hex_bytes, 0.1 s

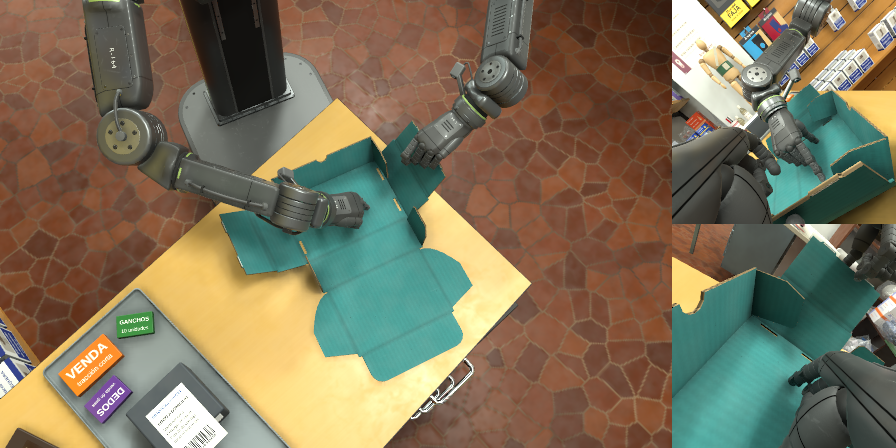R 24 1174 459, -3 100 6, 95 1 33, 62, tips 13 -10 103, 13 91 103, 5 37 62, -9 34 55, -18 33 50. L 161 1077 532, -25 95 -18, 77 31 56, 25, tips 14 -13 90, 13 -65 91, 5 -37 63, -8 -34 55, -18 -33 51. Base. Camera 1184, 1 94 35, 100 -1 0

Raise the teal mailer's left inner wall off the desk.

8008008008008008006A88008008008008008008008008008008008008008008007E38977EC7A47FC800B19800800800800800800800800800800800800800800800800800800
